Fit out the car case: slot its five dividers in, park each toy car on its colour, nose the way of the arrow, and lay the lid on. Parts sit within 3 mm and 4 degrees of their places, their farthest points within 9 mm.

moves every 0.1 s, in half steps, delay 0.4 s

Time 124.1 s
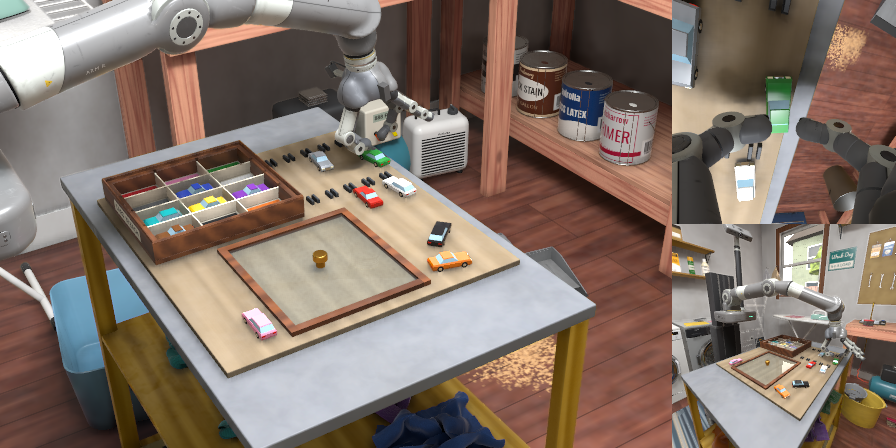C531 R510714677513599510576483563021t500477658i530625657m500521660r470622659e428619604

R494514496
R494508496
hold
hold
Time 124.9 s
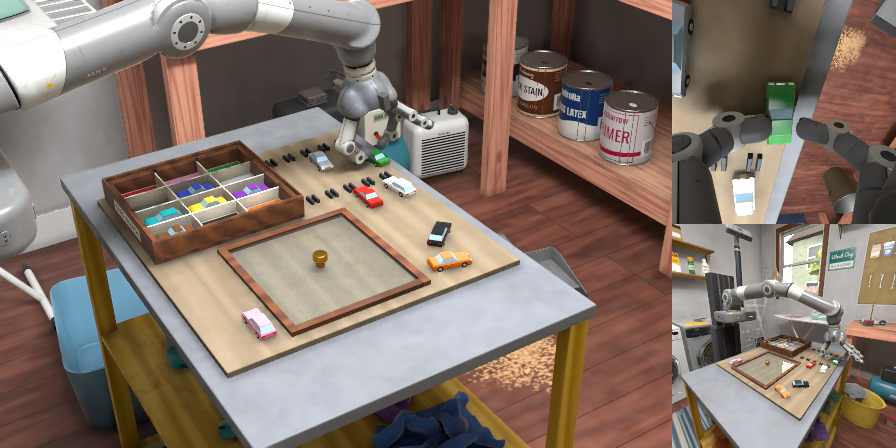C531 R510718677513598511576482563021t500477658i530625657m500521660r470622659e428621604

hold
Rt500504500m500495500r500503497
Rt500500499m500500501
Ri500498502m500497499r500502498
Rt500501498i500493506m500496497r500499501
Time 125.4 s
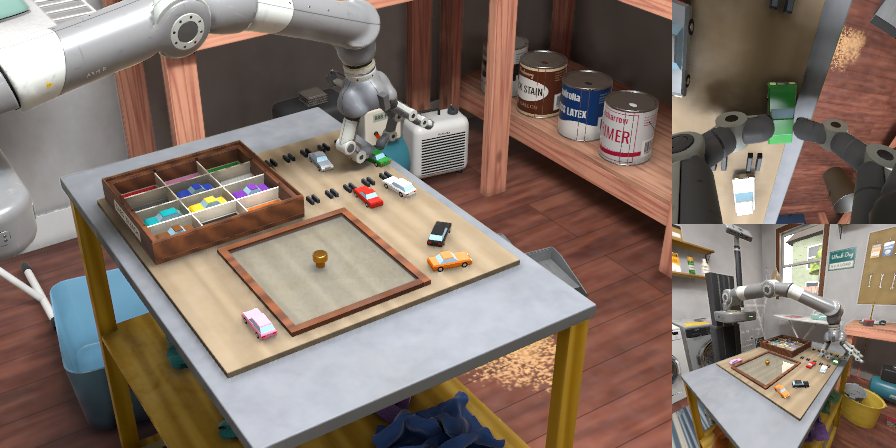C531 R510718677514598511576482563015t500480658i530625657m500518660r470622660e428621604

Rt500502499m500495498r500497503
Ri500492506r500496503
Ri500492506r500496503
Ri500492506r500496503
R492498494i500492505r500495504
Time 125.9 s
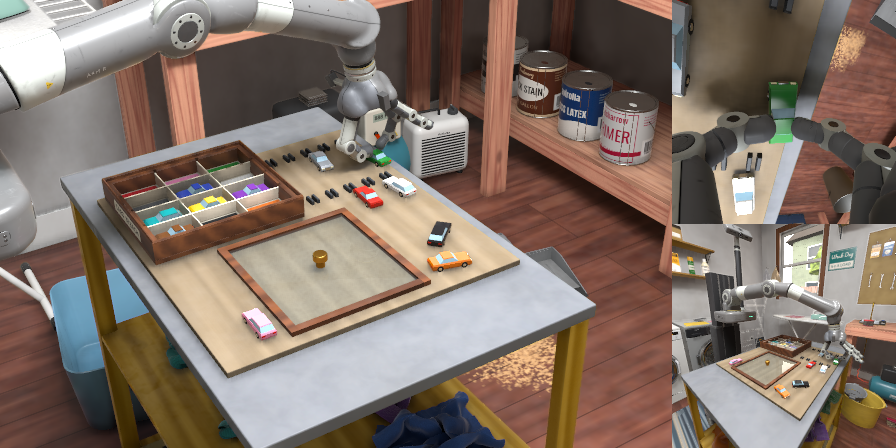C531 R510718677514598511576482563013t500480658i530623659m500517660r470620661e428621604

R492484494
R492464494i500495503r500498502
R486440494500496500500t500502499m500497498r500501499
R476428494500490500500t500502499m500498499
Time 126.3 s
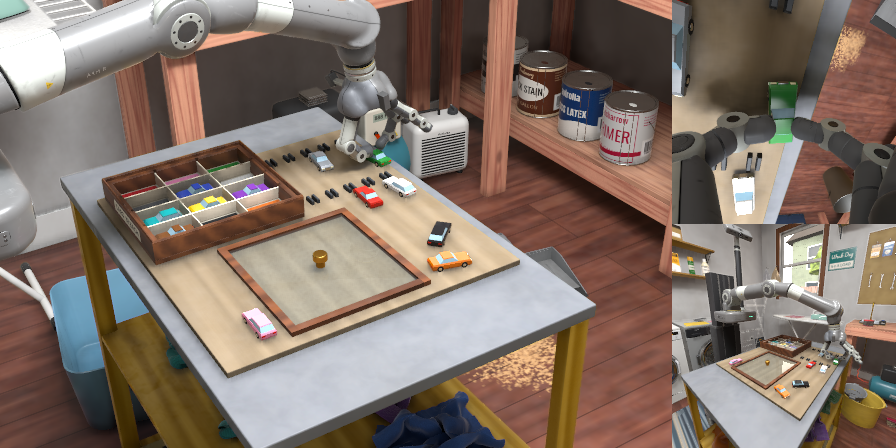C531 R510718677514598511576482563013t500480658i530613666m500517661r470616665e428621604

R470446491500486500500t500504501i500518487m500497502r500513489
R478480492500490500500m500497502
Rt500504501m500497501r500513489
Rt500504500m500496500
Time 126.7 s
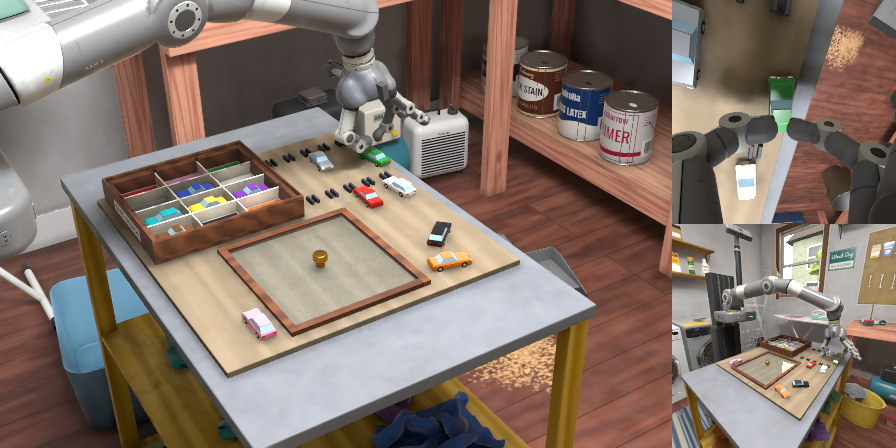C531 R509711677514598512575482564007t500482657i530606670m500512659r470611668e427614603

Rt500505500i500502498
Rt500499500m500503500r500503497
Rt500490500m500512500r500503497
R500502498500502500500t500489500m500513500
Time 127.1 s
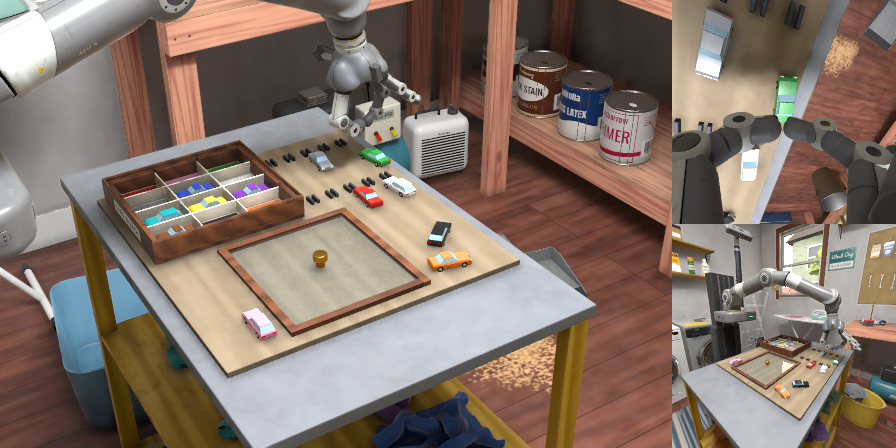C531 R506704676513598513570482569000t500486658i530623659m500509660r470619662e426605601

R508504498498506502500m500510500r500503497
R514508498496510504500t500495500
R512524498498510502500r500503497
R504538498498508502500r500507494
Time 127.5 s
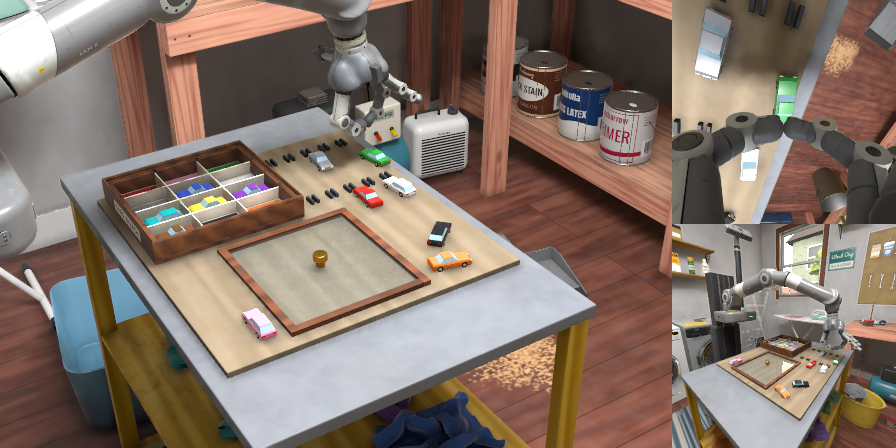C531 R506704676513598512570482569002t500486658i530624657m500511660r470619662e426605601

R498542494
R494538494
R492522492
hold
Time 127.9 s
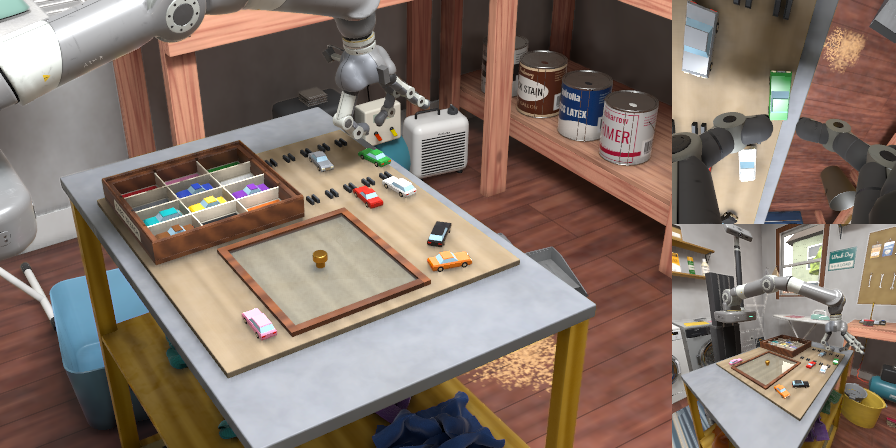C531 R509707677511599510575485565021t500477658i530625657m500521660r470617663e427615604

hold
R490512494
R490522494
R490524492
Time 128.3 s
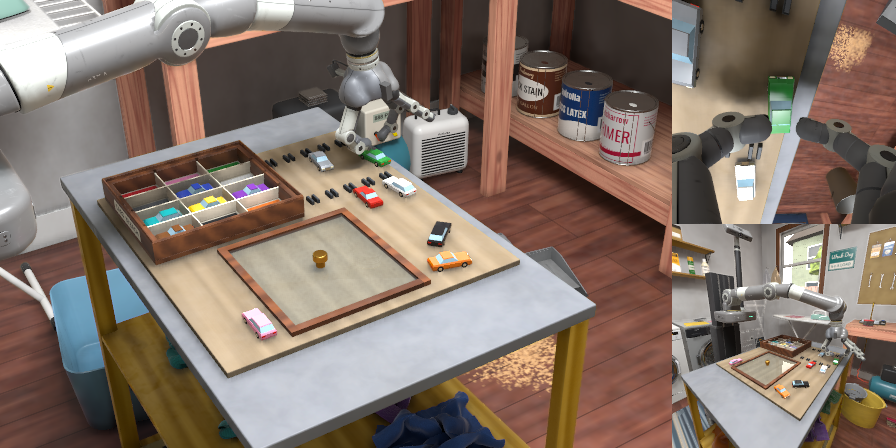C531 R510714677511599509576486563022t500477658i530625657m500521660r470624657e427624606

R490516492502502498500
R490506492
hold
hold
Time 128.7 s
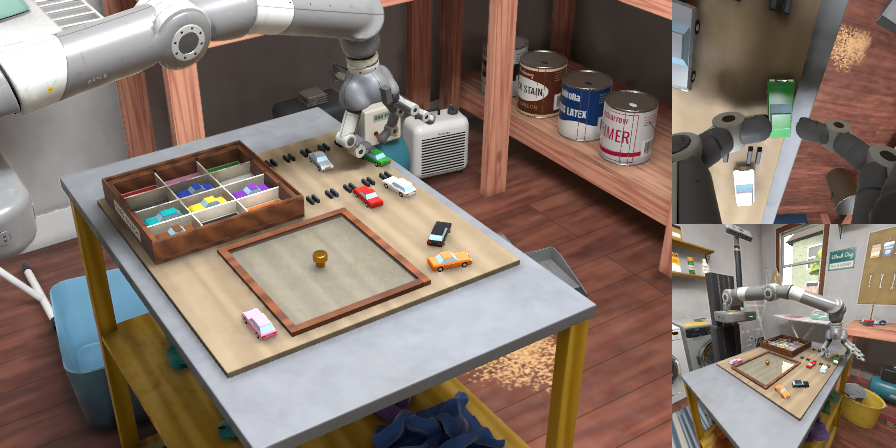C531 R510717677511599509576486563022t500477658i530625657m500521660r470625657e428627606

hold
Rt500505500m500495500
hold
Rt500505500m500495500
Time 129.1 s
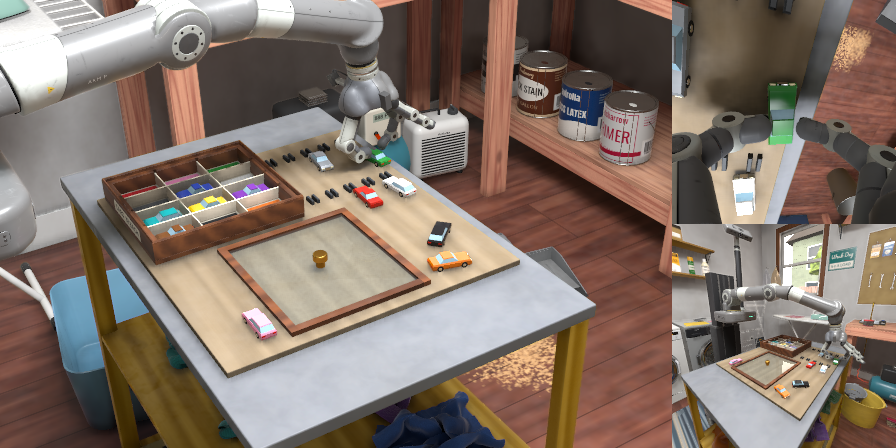C531 R510719677511599510577485563022t500477658i530625657m500521660r470625657e428626606

Rt500499500m500495500
Rt500499499m500498499
Rt500501498i500496504m500496497r500497502
Ri500493506r500494505
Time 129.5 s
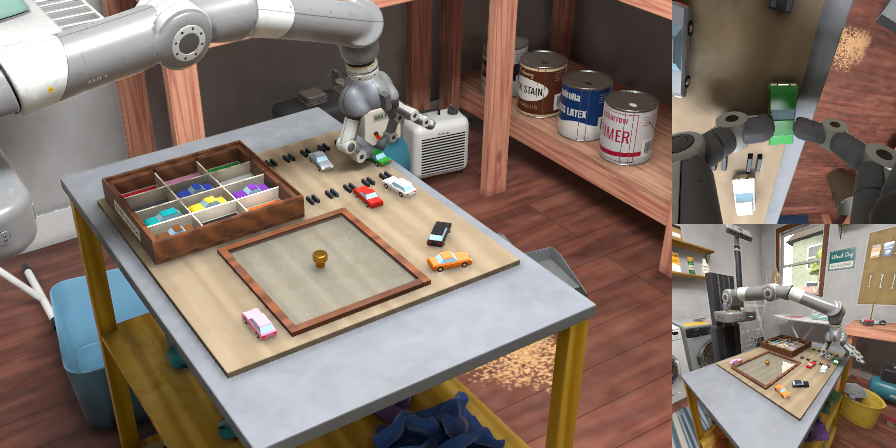C531 R510719677511599510577485563014t500480658i530625657m500518660r470625657e428626606

Rt500503499i500493506m500496498r500493506
Ri500493506r500492506
Ri500493505r500492506
hold
Ri500497502r500493504
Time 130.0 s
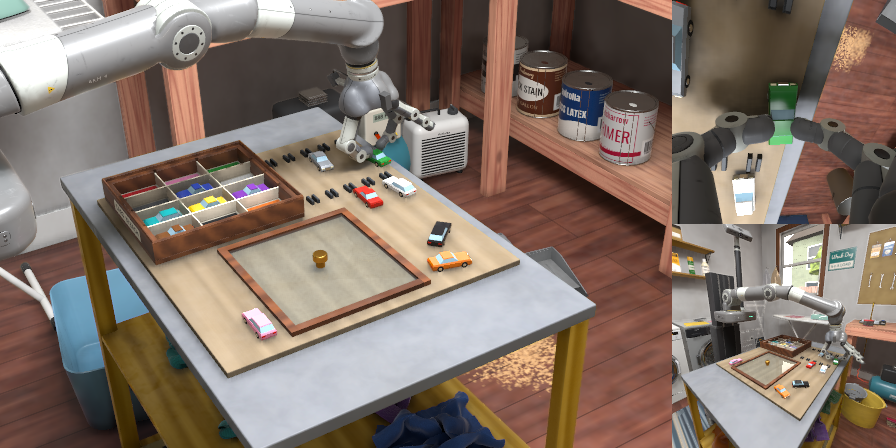C531 R510719677511599510577485563014t500479658i530622659m500516660r470622660e428626606

Ri500496503r500494504
R490498492i500495503r500495503
R490496492i500496502r500497502
R490494492
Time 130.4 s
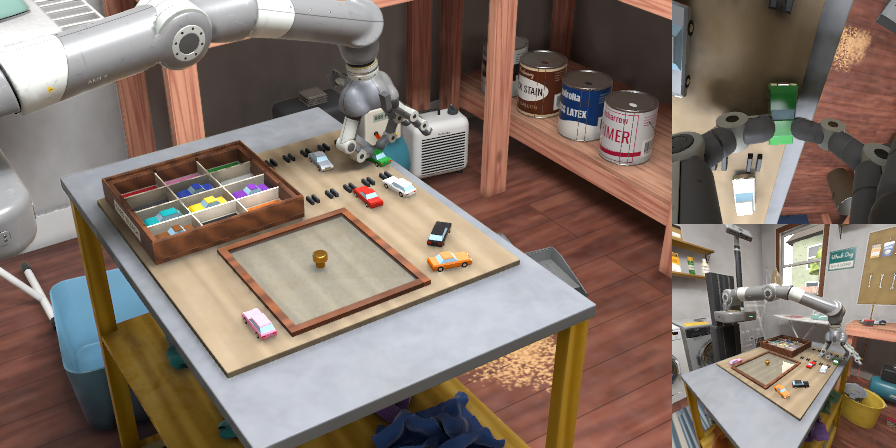C531 R510719677511599510577485563014t500480658i530613667m500516660r470613666e428626606

R490496492i500497501r500498501
hold
hold
R492482494
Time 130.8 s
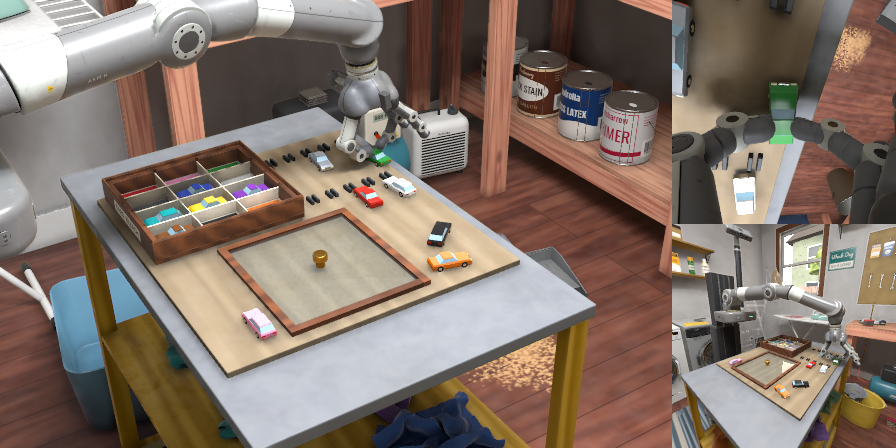C531 R510718677511599510577485563013t500480658i530608670m500516660r470607670e428625606

R490460494
R484438492500496498500
R476432490500490500500
R460444489500480500500
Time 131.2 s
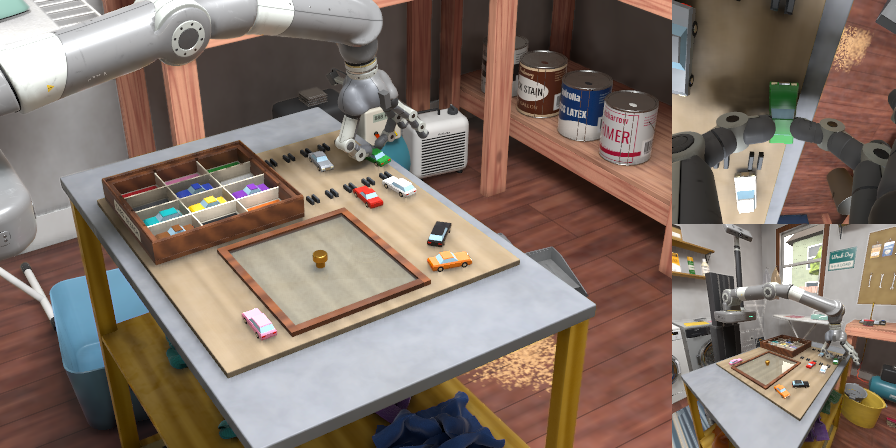C531 R510718677511599510577485563013t500480658i530605671m500516660r470605671e428624605

R446466487500470500500
R436474489500466500500
R422484487500460500500
R406494482500450500500
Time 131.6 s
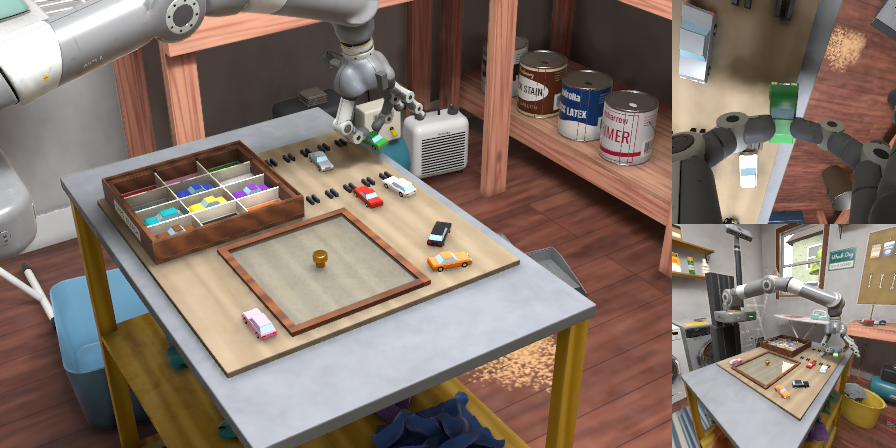C531 R508706677512599510574485565013t500480658i530605671m500516660r470605671e427613604

R394500480500442500500
R382500478500436500500
R368502476498428500500
R362502476498424502500e497468464
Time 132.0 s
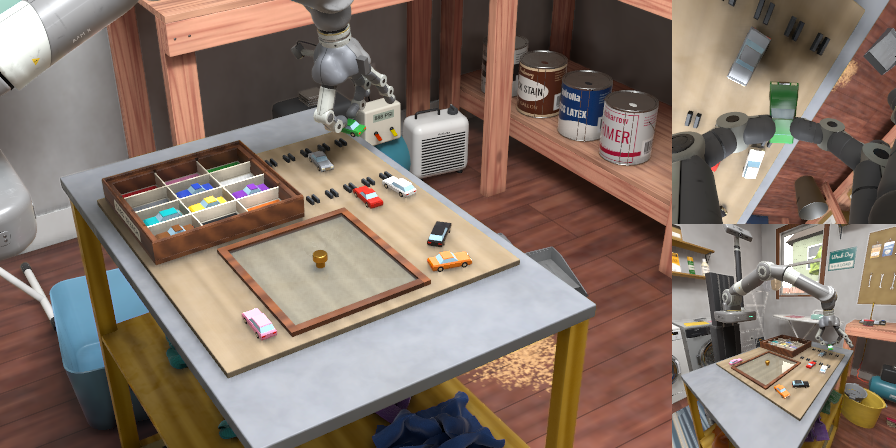C531 R494700675509599513555484582013t500480658i530605671m500516660r470605671e423594597

R362502478498424502500e499478468
R374502478500430502500
R390504482500440502500
R424514489498460502500
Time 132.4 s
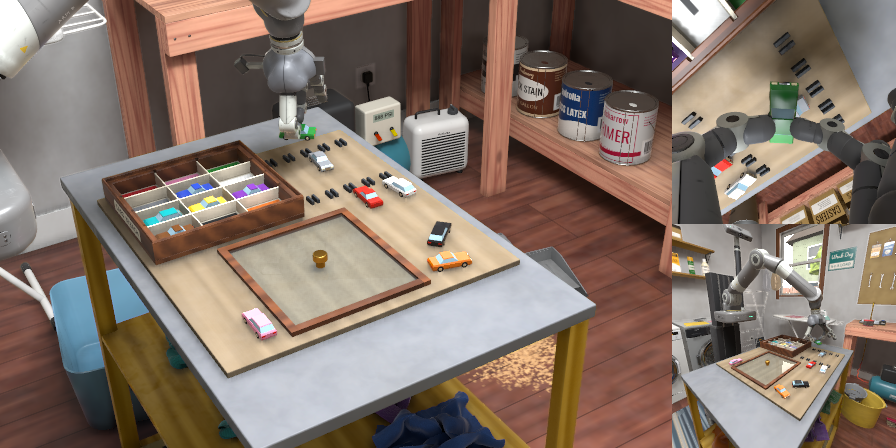C531 R469700670503599516509484598013t500480658i530605671m500516660r470605671e418578588

R458526493498478502500
R482534498500490502500
R494530498500498502500
R498518498
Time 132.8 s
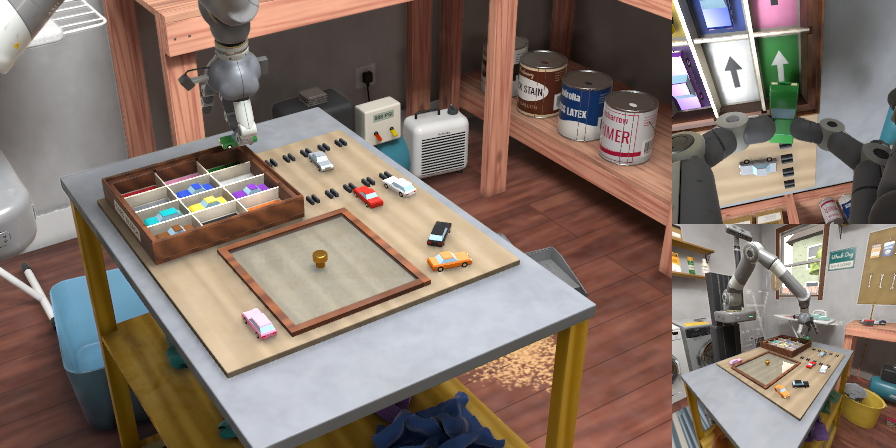C531 R442701666495599515458484589013t500480658i530605671m500516660r470605671e415570581

hold
hold
hold
hold
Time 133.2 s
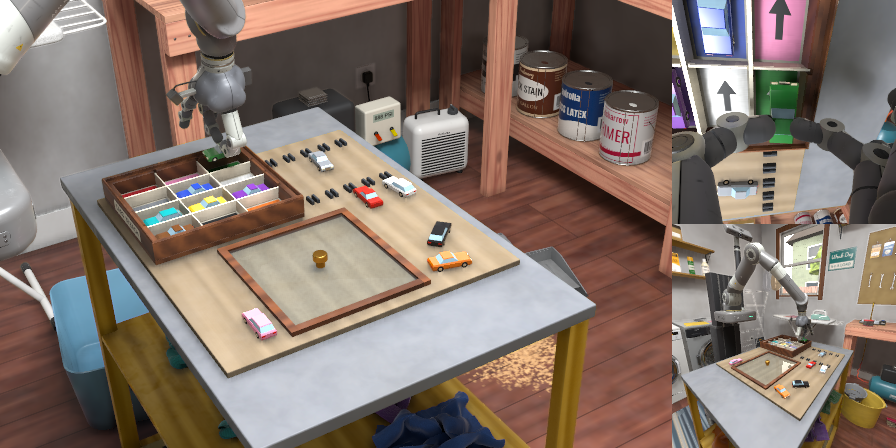C531 R436707665492599514448484584013t500480658i530605671m500516660r470605671e416573583

hold
R500500498
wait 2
R498504500
R496512500
R496520498
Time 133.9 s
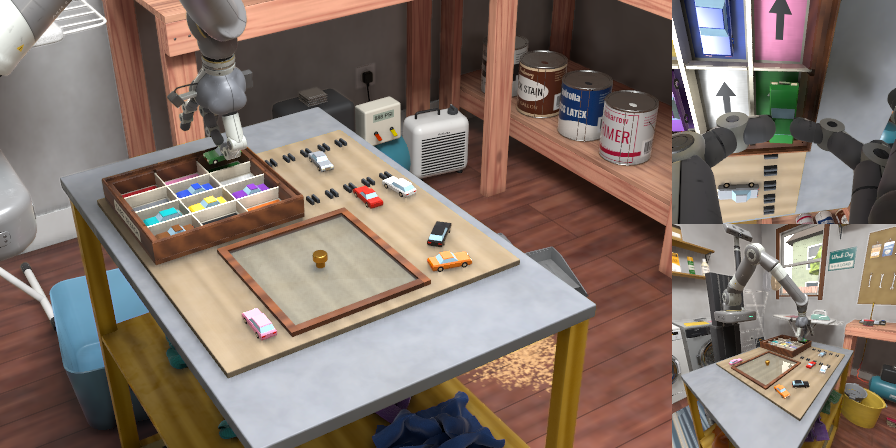C531 R436707665492599514449484584013t500480658i530605671m500516660r470605671e417573583

R498524498
R498524498
R498520500
R498514498
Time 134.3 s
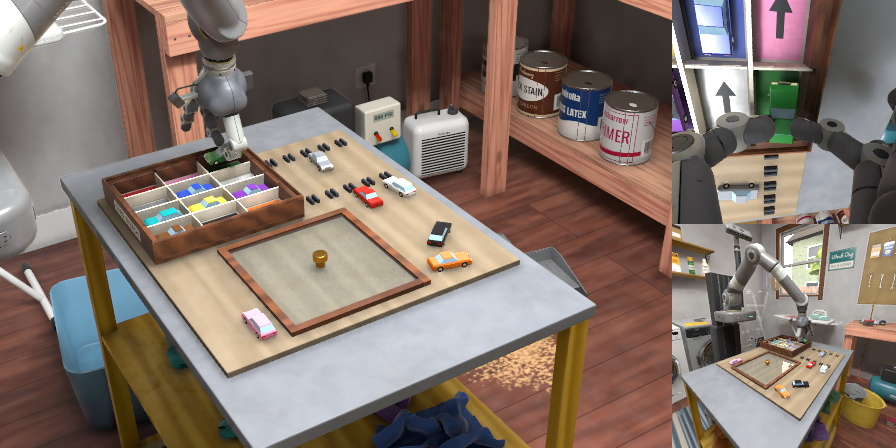C531 R436708665492599514449484585013t500480658i530605671m500516660r470605671e417574583

hold
R498504498
hold
hold
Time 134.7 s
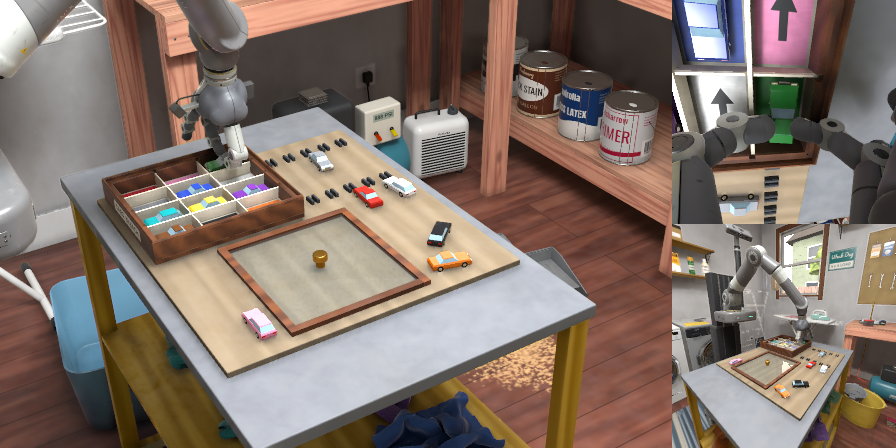C531 R436713665492599514449484584013t500480658i530605671m500516660r470605671e418576585

R498500498
hold
R498502498
hold
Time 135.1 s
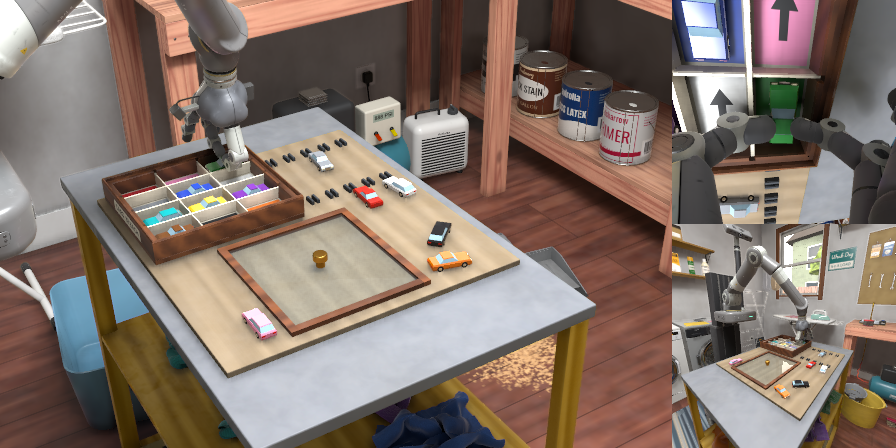C531 R436714665492599514449484585013t500480657i530605671m500516660r470605671e418577585

Rm500498499
Rt500501500m500499500
Rt500499500m500501500
Rt500497500m500503500
Rt500496500
hold
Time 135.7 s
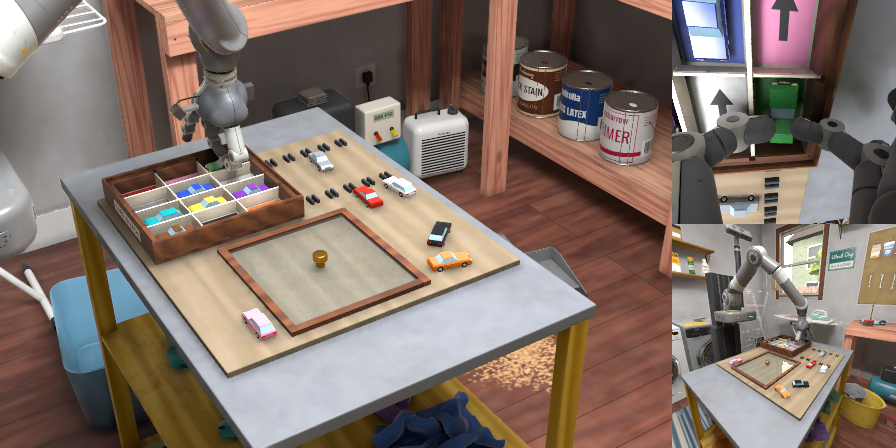C531 R436714665492599514449484585013t500480657i530605671m500516660r470605671e418577585

hold
Rt500497501
hold
hold
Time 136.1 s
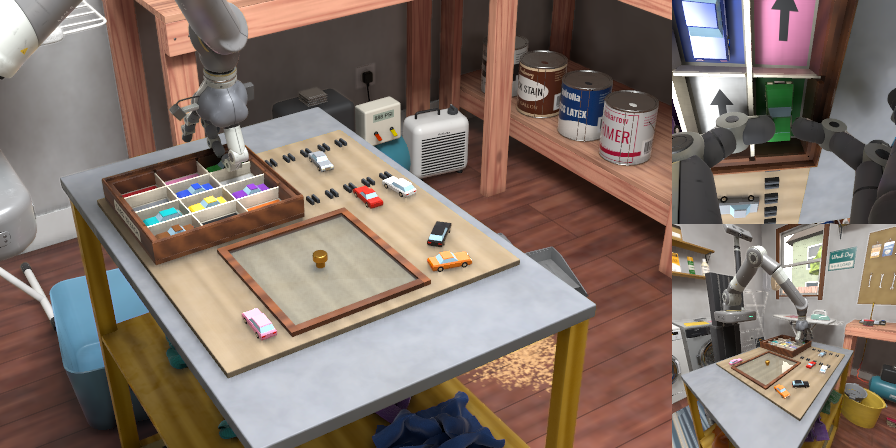C531 R436714665492599514449484584016t500479657i530605671m500518660r470605671e418577585

R498488498t500496502m500502500
R498474498t500495502
R502466496500498500500t500499501i500507496m500503500r500506496
R514466490500496500500t500501500i500512493r500513492
R538478475498494498500i500515490r500514491
R565492457498490498500i500512491r500512491
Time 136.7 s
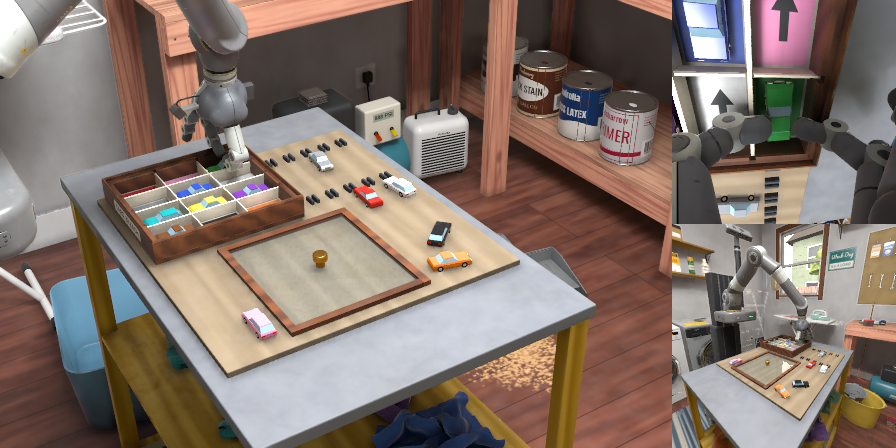C531 R436713665492599514449484585020t500476657i530605671m500519660r470605671e418576585

R591500442496486498500i500508493r500507494
R607502434496482498500i500505496
R613502430496482498500r500505496
R613500428496482496500i500501499
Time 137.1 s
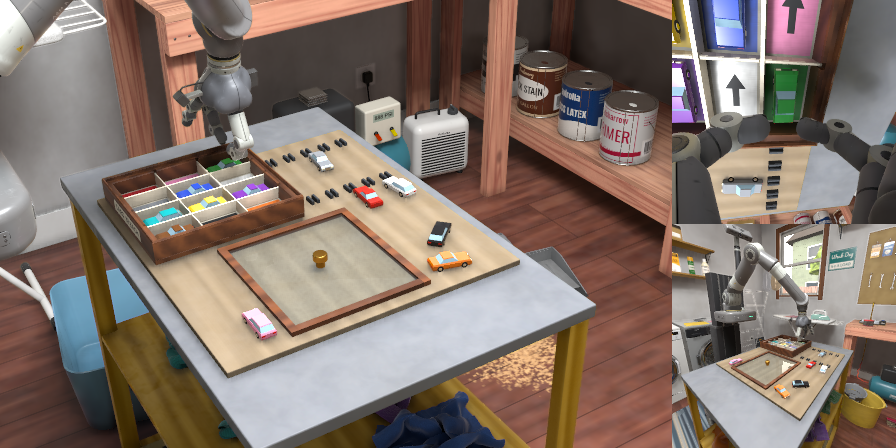C531 R440706662493599513446485583024t500475658i530616664m500522660r470617664e417573581

R613500428496482494500
R613502428496482494500i500500499
R613502428496482496500i500504496
R613502428496482496500i500505496
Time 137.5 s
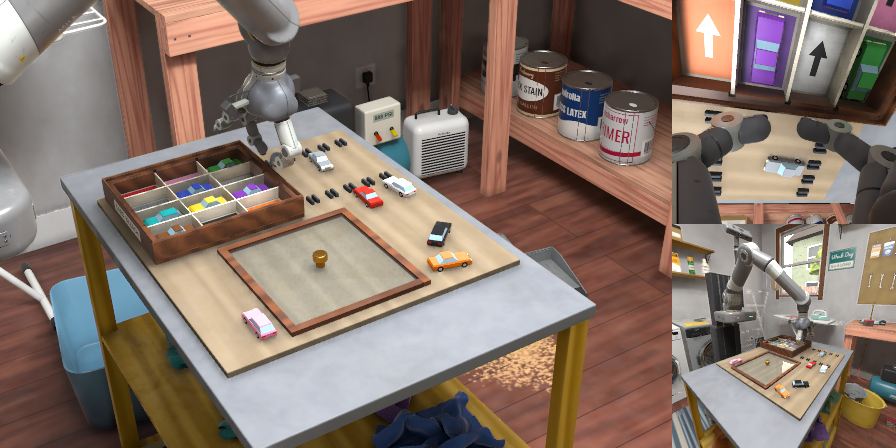C531 R463706649492599509436488576023t500476658i530625657m500522660r470622660e425578572

R611500428496480494500
R611500430496480494500
R613500428496482494500i500501499
R609502430496482494500
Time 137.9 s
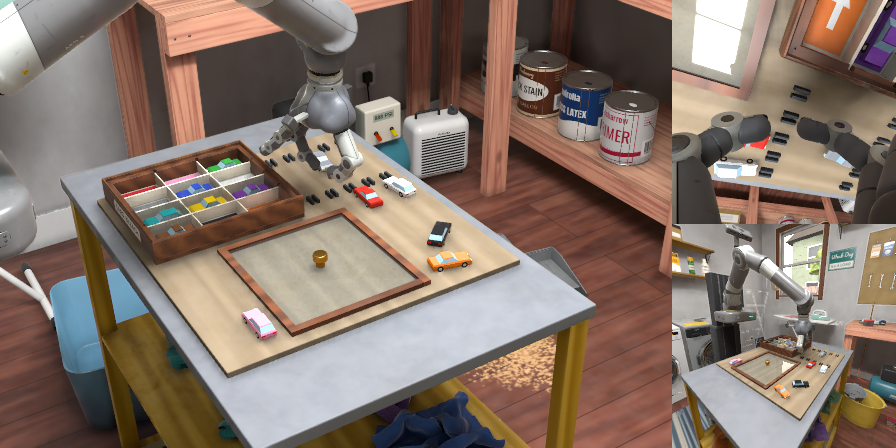C531 R489706633494600506426492566023t500476658i530620661m500522660r470625657e432585565

R597502436496484494500
R581504445498486494500
R555518461498490494500
R528534476498494496500
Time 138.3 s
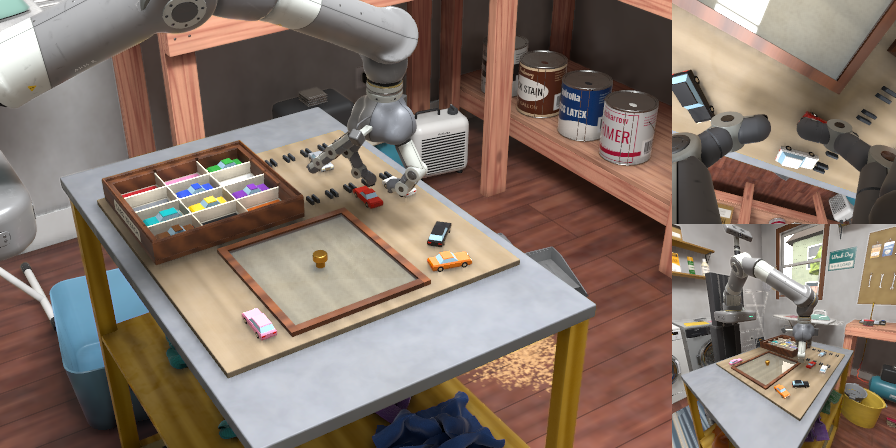C531 R514706617496600503416496555023t500476658i530625657m500522660r470625657e439597562

R508538490
R498534496
R494518498
R492506498
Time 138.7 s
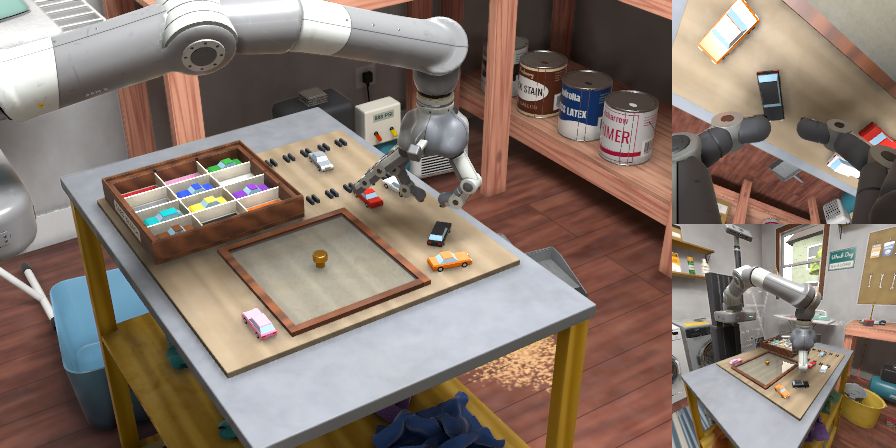C531 R534708605499600501411499545023t500476658i530625657m500522660r470625657e445615564

hold
hold
R494510498
R494520498500502500500
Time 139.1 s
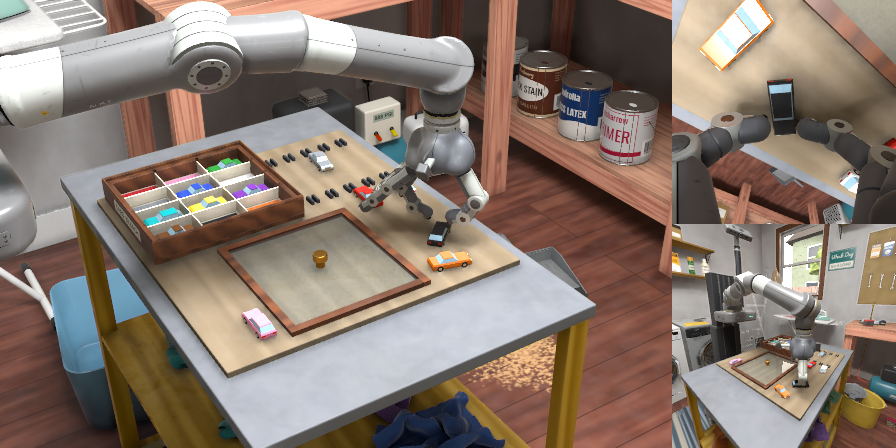C531 R535714604500600500411500545023t500476658i530625657m500522660r470625657e445618565

R492524498
R492516498
R492508498
hold
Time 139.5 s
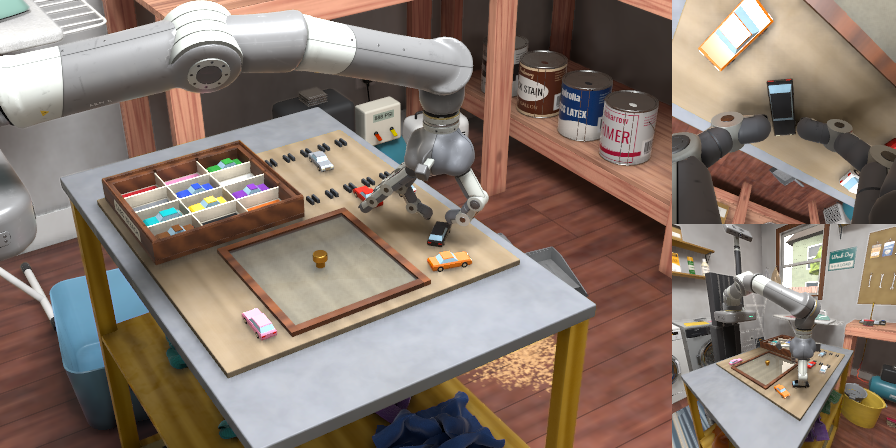C531 R535715604500600500411500545023t500476658i530625657m500522660r470625657e445618565

hold
hold
Rt500504500m500495500
Rt500505500
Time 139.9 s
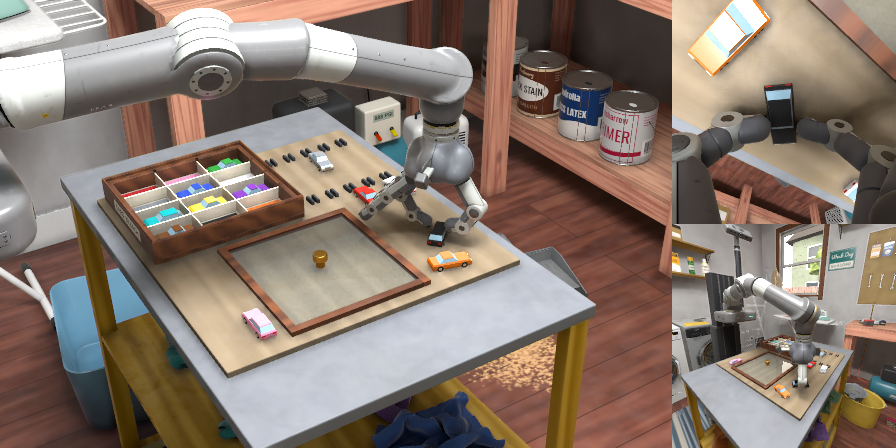C531 R535719604500600500411500545023t500476658i530625657m500522660r470625657e446621565

Rt500505500m500495500
Rt500499500m500494500
Rt500499500m500499500
Rt500501499i500498502m500497498r500498502
Rt500502498i500494505m500497497r500494505
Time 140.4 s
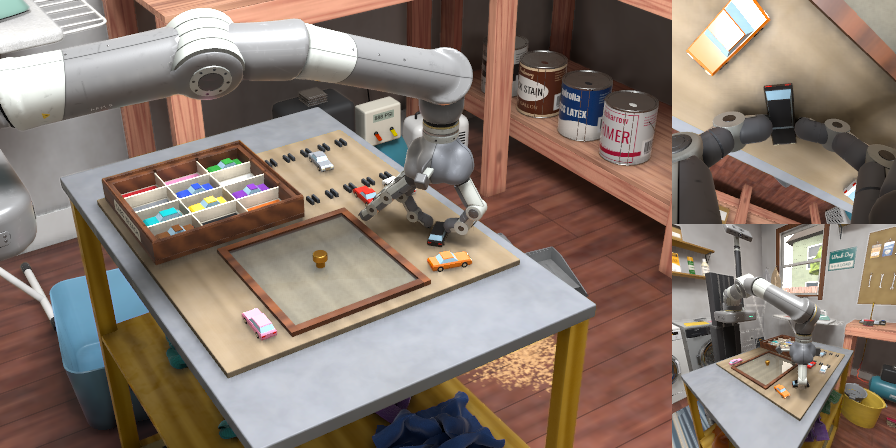C531 R535719604500600500411500545018t500478658i530625657m500519660r470625657e446621565

Rt500503499i500493506m500496498r500493506
Rt500503499i500493506r500493506
Ri500492506r500492506
Ri500494504r500494504
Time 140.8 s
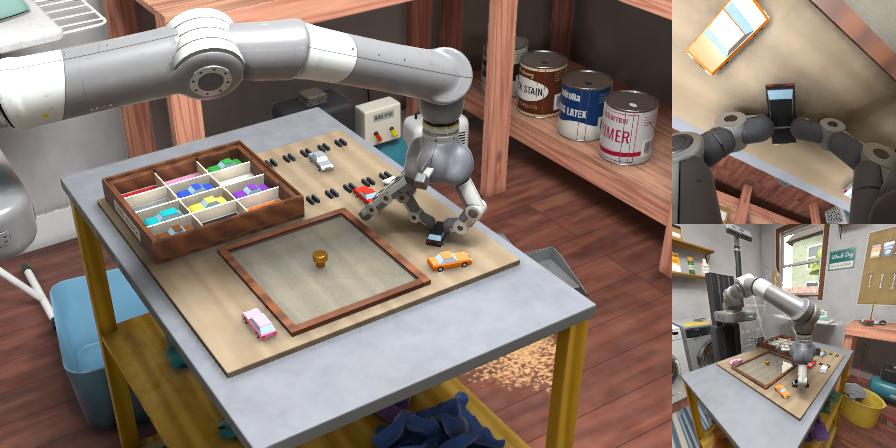C531 R535719604500600500411500545015t500478658i530625657m500516660r470625657e446621565

Ri500497502r500497502
R494500496i500496502r500496503
R494498496i500495503r500495503
hold
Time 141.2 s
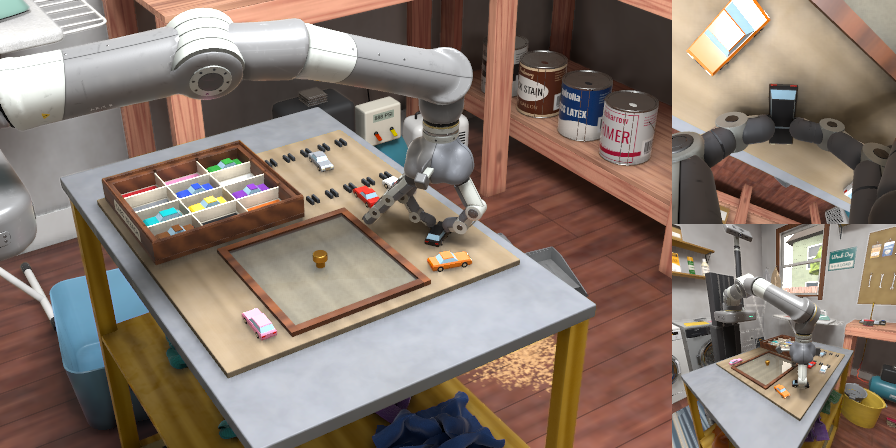C531 R535719604500600500411500545013t500479658i530617664m500515660r470617664e446621565

R492498498t500503499i500495503m500496499r500498501
Rr500497501
hold
hold
